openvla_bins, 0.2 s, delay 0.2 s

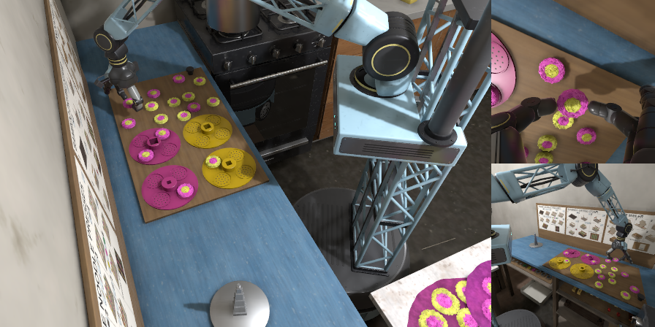R -433 -228 1390, -2 65 76, -69 -56 46, 48, tips 0 -38 160, 30 113 166, 0 34 161, -30 113 166. Base. Camera 947, -1 -66 -75

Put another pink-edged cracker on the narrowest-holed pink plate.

142 154 105 128 125 125 56 128 128 128 128 128 128 128 128 128 128 128 128 128 128 128
